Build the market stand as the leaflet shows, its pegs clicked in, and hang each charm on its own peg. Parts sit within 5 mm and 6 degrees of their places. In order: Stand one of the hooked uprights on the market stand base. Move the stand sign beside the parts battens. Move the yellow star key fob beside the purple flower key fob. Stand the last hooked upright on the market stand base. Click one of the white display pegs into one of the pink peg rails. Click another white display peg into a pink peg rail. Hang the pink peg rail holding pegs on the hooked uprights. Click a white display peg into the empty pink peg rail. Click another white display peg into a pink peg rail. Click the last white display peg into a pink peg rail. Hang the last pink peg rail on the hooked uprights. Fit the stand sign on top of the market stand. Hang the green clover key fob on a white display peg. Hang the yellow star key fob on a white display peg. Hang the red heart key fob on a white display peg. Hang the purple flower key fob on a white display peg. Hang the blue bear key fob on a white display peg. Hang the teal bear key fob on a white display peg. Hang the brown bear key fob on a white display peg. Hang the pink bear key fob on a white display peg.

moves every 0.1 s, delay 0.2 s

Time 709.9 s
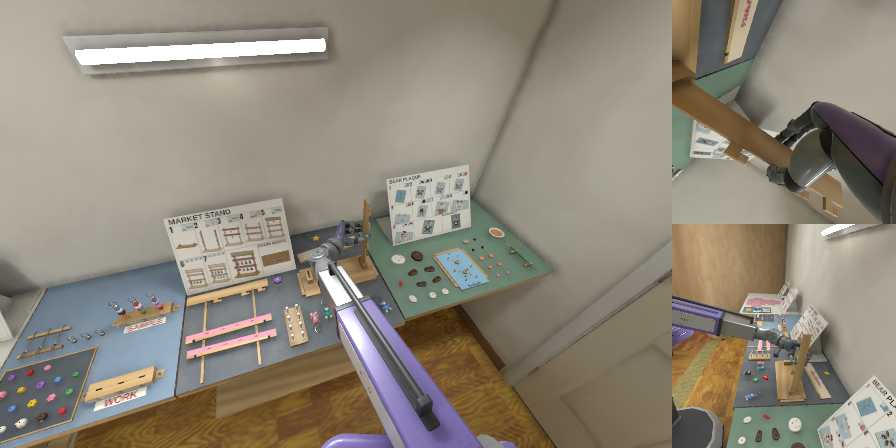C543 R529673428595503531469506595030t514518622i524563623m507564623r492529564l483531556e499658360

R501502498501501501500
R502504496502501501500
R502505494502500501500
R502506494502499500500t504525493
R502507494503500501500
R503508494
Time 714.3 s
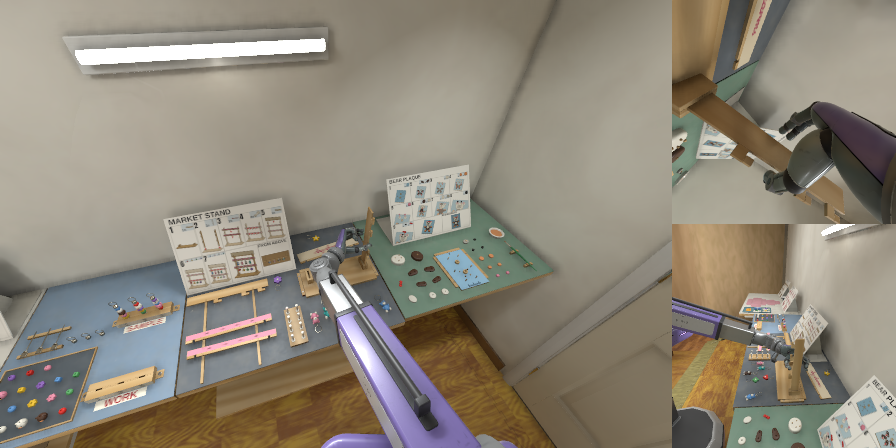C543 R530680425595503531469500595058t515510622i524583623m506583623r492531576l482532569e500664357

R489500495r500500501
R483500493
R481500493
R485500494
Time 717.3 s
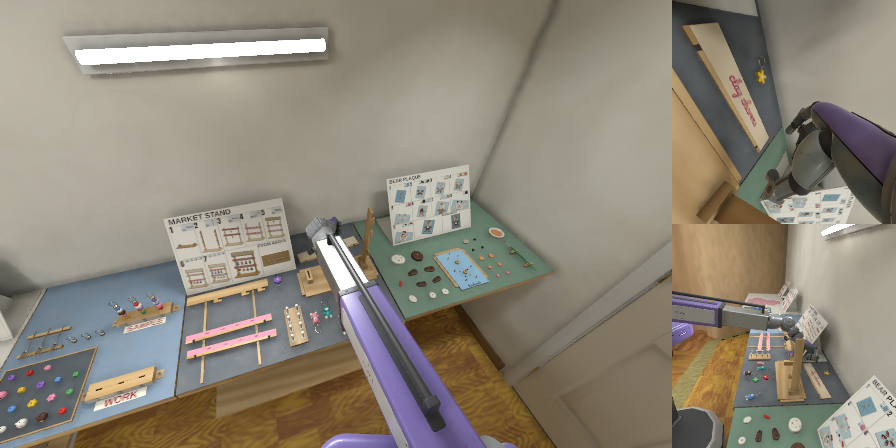C543 R507692438558580516461510591034t515511614i515584615m506536586r491531578l482532570e498642376

R485531519491501534500l500500501
R488527515493502528500
R492520509495502521500
R496514504497501513500
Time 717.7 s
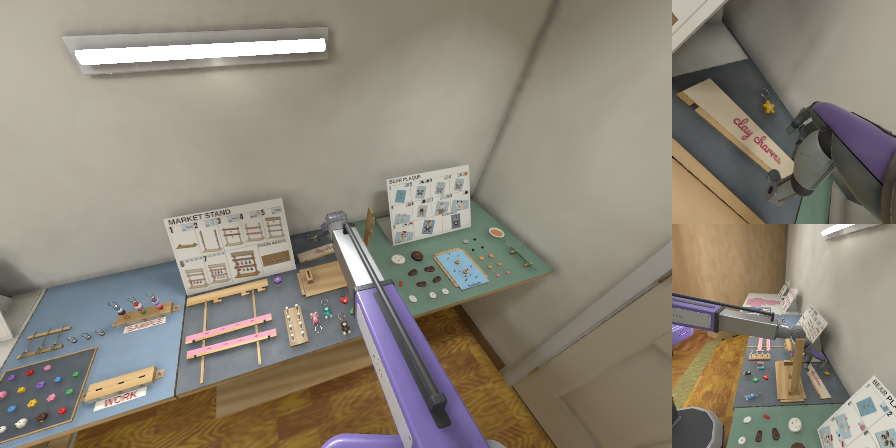C543 R498704446516599504458503591036t515510613i515585614m506536587r491532578l482532570e510646391

hold
hold
R501501499500500501500
R501501499
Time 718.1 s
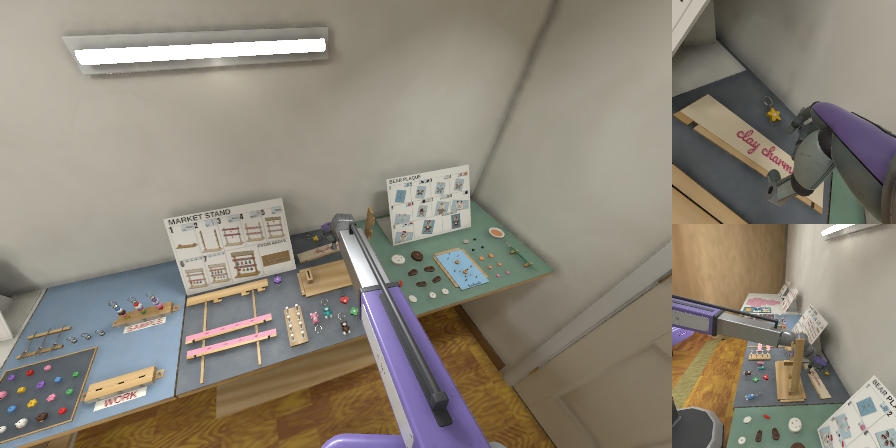C543 R495708448501600500459500591036t515510613i515585614m506536587r491532578l481532570e515651396

hold
hold
R501504499
R501508499
R501513498
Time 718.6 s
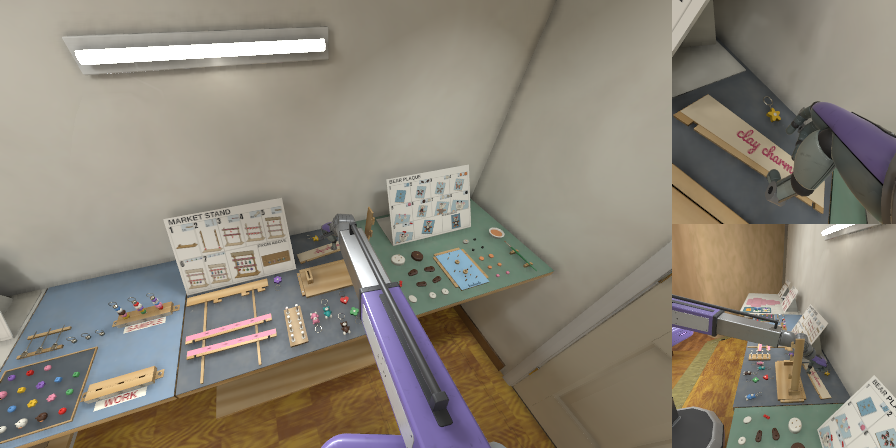C543 R496709448500600500459500591036t515510613i515585614m506536587r491532578l481532570e515652396

R501517498500501501500
R500518498
R500516499
R500513499
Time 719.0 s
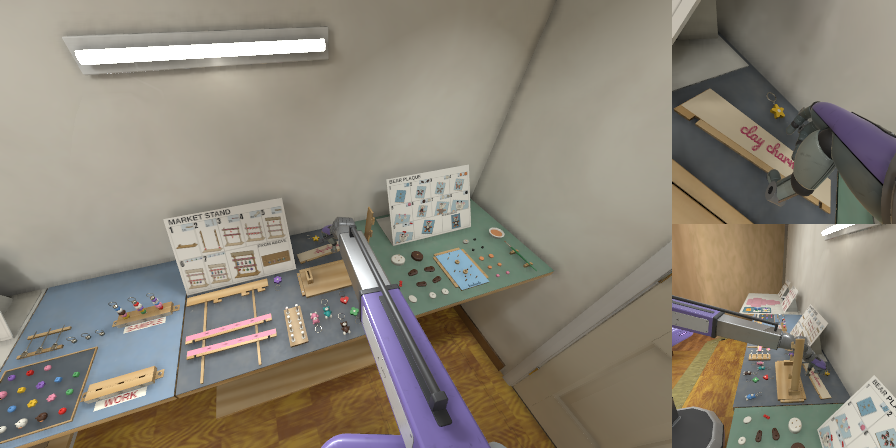C543 R496713447500600500459500591036t515510613i515585614m506536587r491532578l481532570e515656396

R501511499
R501508499
R501506499
R501506500t501500501
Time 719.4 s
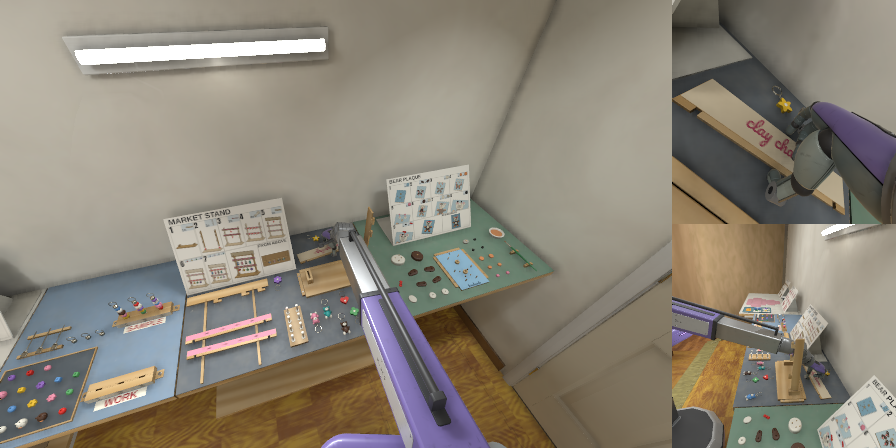C543 R495719447499600500459500591036t515510613i515585614m506536587r491532578l481532570e515660396

hold
hold
R500509499t501504495i500497495
R500511499t501506495i500495493
Rt501507495i500494493
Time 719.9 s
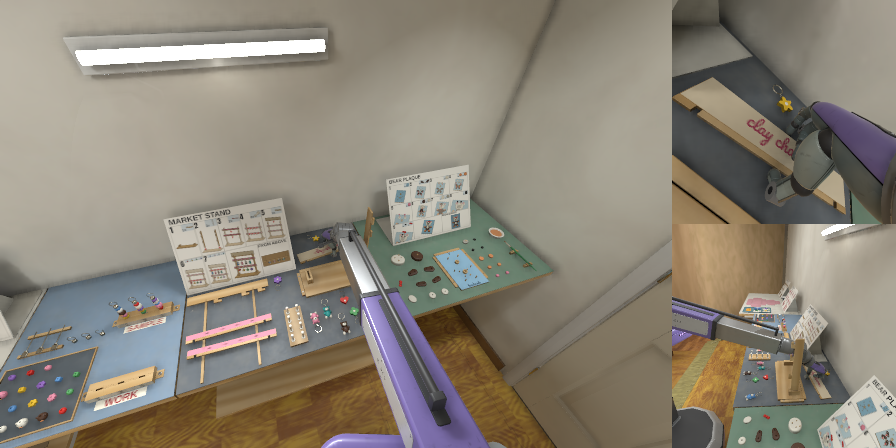C543 R495719448500600500459500591035t515510612i516585613m506536587r491532578l481532570e515661397

R501507499t500502499i501493496
Rt500502500i500496500
Rt500504500i500494501m500499497r500499498l501500498
Rm500498496r500499496l501500497
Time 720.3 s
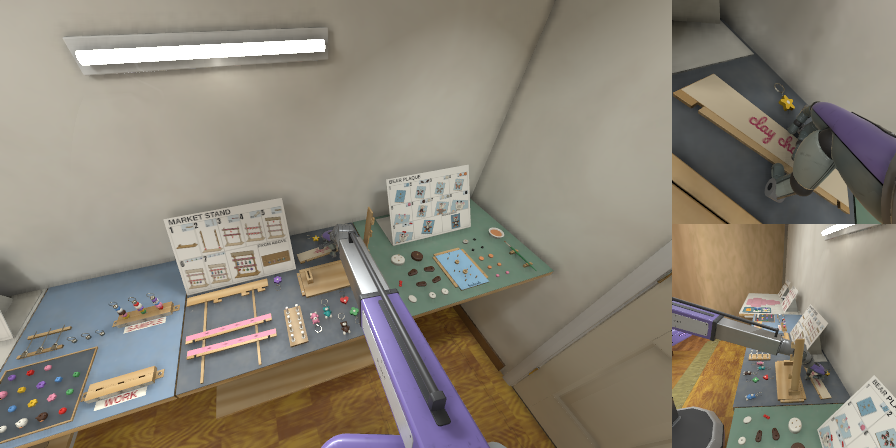C543 R495721448500600500459500591028t516516607i516581606m506536587r491532578l481532570e515662397

Rt501506499i501494499m500498496r500499496l501500497
Rm500499496r500499496l501500497
hold
hold
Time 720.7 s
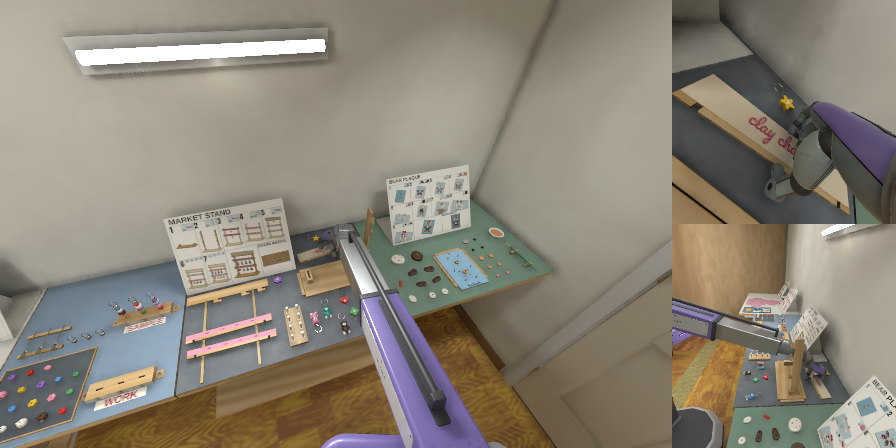C543 R495721448499600500459500591026t516516607i516581607m506534582r492530574l482532567e515662397

hold
R500503499
R500501499
R500498499
R501494499
R501491499
R501489499i501495498m500500499r500500498
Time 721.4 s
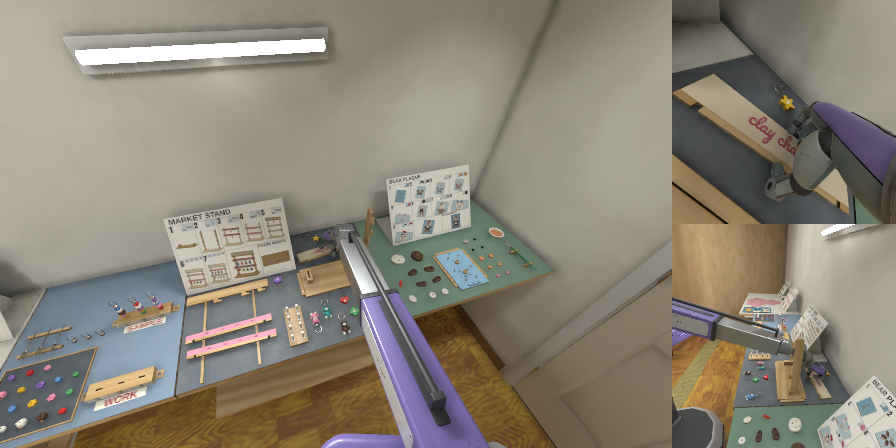C543 R495720448499600500459500591026t516517607i516580606m506534581r492530573l482532565e515662396

R500487499t500505499l501500499
R502484498500499499500t500506499i501493497m500499498r500500497
R504480496499498497500t500507498m500499497r500500497l501499498
R506475490499496494500t500509497i501491497r500500497
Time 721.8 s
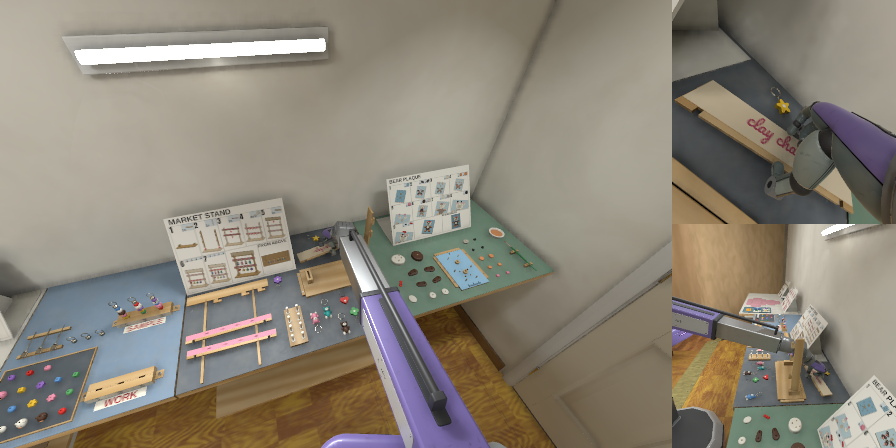C543 R495716447499600500459500591023t516518607i517578606m506534580r492530572l482532565e515657395

R507471484498494491500
R506470477498493488500t500510497i501489497m500499498r500499497l501500498
R503469471497493487500
R496471463497494488500t501511497i502487496m501500497r500500496l501500498
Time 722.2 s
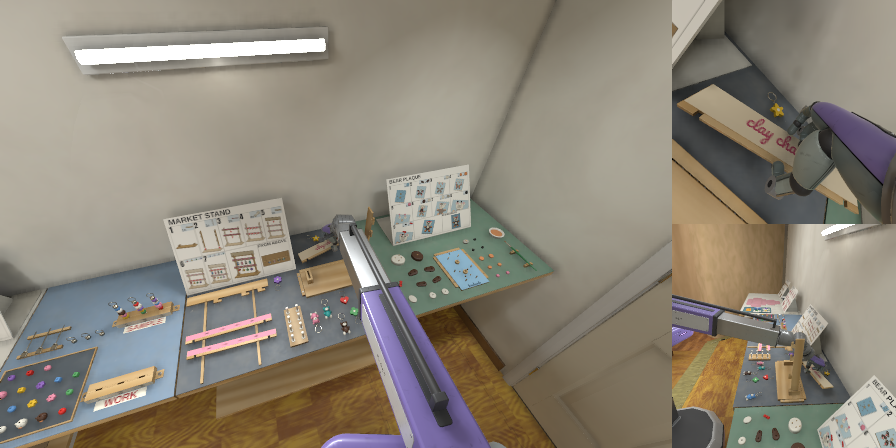C543 R497707444506600499455504589023t516519607i516579605m506534578r492530570l483531563e515649393

R488472457497495489500
R480477453498497491500t500512496i502486495m500500497r500500497l501500498
R474480450498498493500t500513496i502485495m500499497r499500497
R469486448499499495500
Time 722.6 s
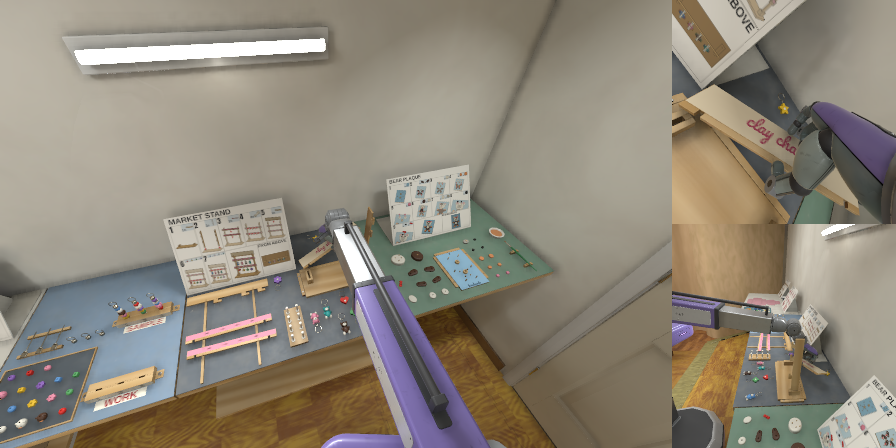C543 R497696431522597497449515585022t517519607i516579605m507533575r492530567l483531560e509638383

R466489448
R464493449500501499500t500514495m500500498r500500497l501500499
R463496450
R462499450500502502500
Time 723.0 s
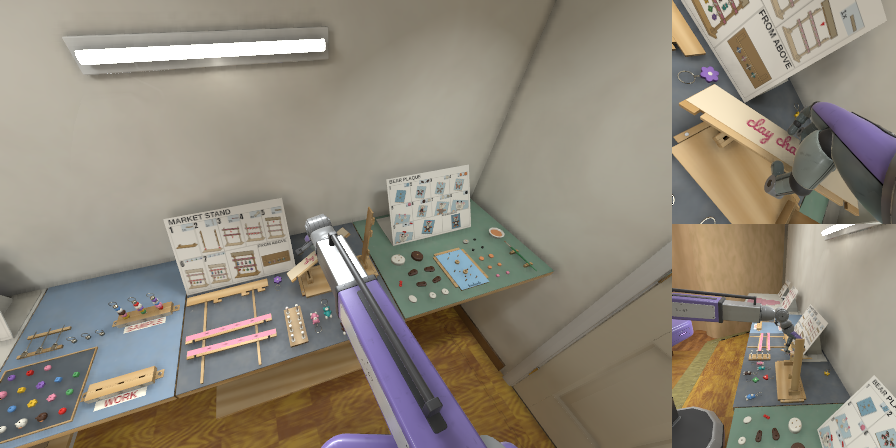C543 R486689412530595496449519584022t517519607i516579605m507532572r492529565l483531558e497632365

R461501450500502503500
R462503450500502503500
R461504451500502504500
R462506451501503505500
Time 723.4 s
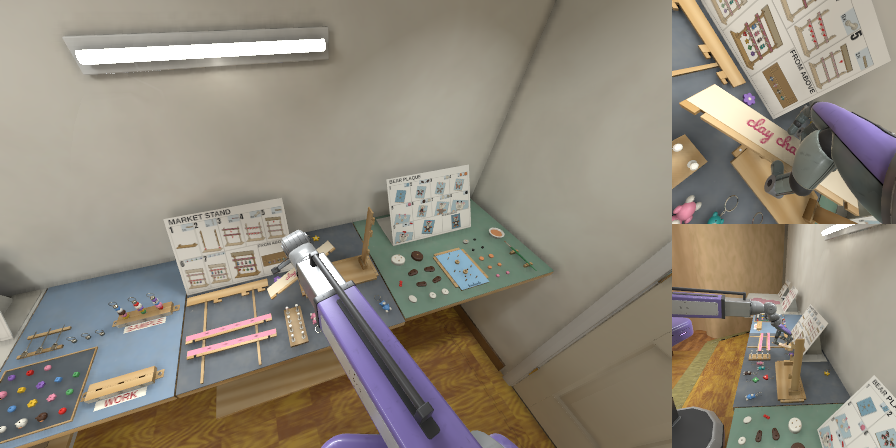C543 R471688393528596496451518585022t517519607i516579605m507532570r492529564l483530557e486631347

R462508452501503505500
R463510452500504505500
R463511451500504506500
R463513450500504506500
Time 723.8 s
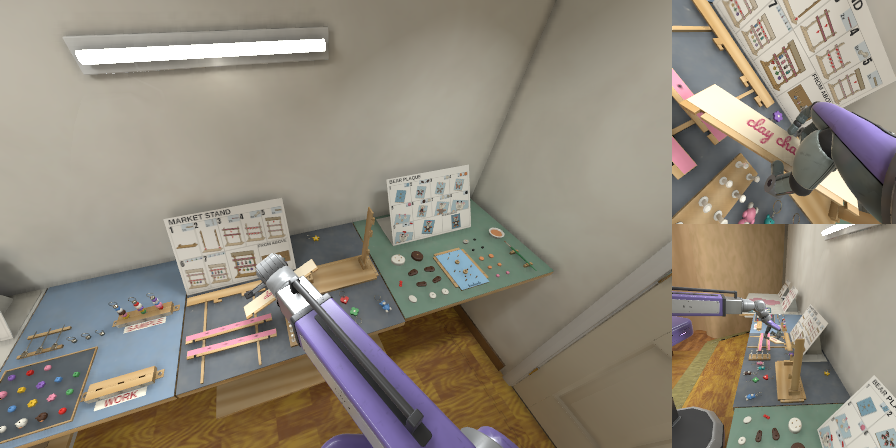C543 R455691374523597497453514587022t517519607i516579605m507532570r492529564l483530557e476634330

R465514450501504507500
R467517452501505507500
R469518451501505507500
R472520452500506506500
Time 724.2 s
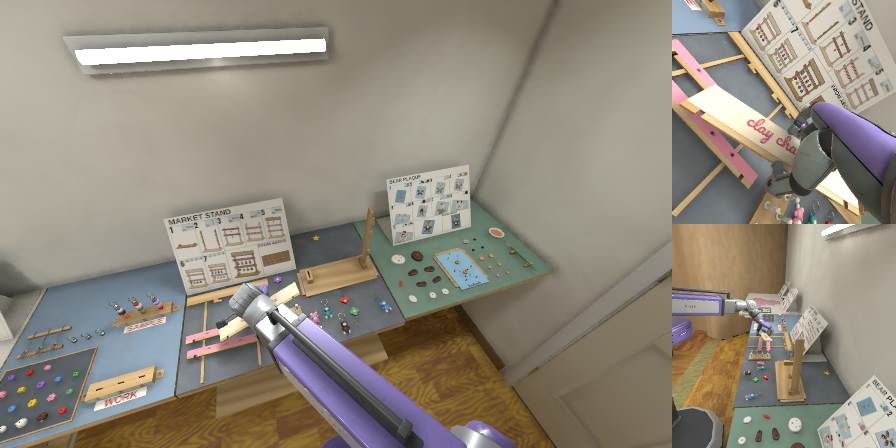C543 R440696356516599497457509590022t517519607i516579605m507532570r492529564l483530557e467638314

R475521454501506506500
R480522457501506506500
R484521461501505506500
R490517469501504505500
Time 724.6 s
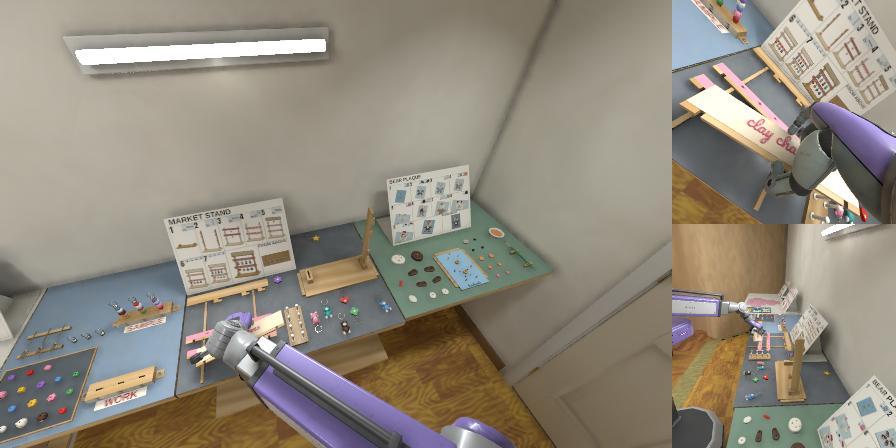C543 R429703338507600498464504593022t517519607i516579605m507532570r492529564l483530557e460645298

R494512479501503503500
R498507488500502502500
hold
Rt499514494i503484495
